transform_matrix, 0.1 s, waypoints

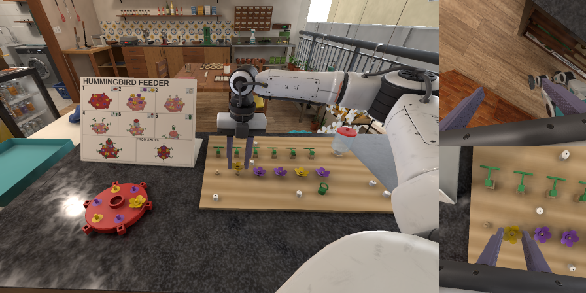R 452 -399 55, 0 0 -100, -66 -75 0, 41. L 352 408 278, 0 0 -100, 0 -100 0, 128. Base. Head -40 34. Camera 137 -57 437, 63 -53 -56, -65 -76 0
right matrix: 0.747 -0.664 0.002 0.452 -0.664 -0.747 0.004 -0.399 -0.001 -0.004 -1.000 0.055; gripper: 0.041
left matrix: 1.000 0.001 0.001 0.352 0.001 -1.000 0.000 0.408 0.001 0.000 -1.000 0.278; gripper: 0.128
base: 0.000 0.000 0.000
head: -0.702 0.598

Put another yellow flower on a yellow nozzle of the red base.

right matrix: 0.751 -0.660 0.000 0.464 -0.660 -0.751 0.003 -0.369 -0.002 -0.002 -1.000 0.075; gripper: 0.037
left matrix: 1.000 0.002 0.001 0.352 0.002 -1.000 0.000 0.408 0.001 0.000 -1.000 0.278
head: -0.700 0.599
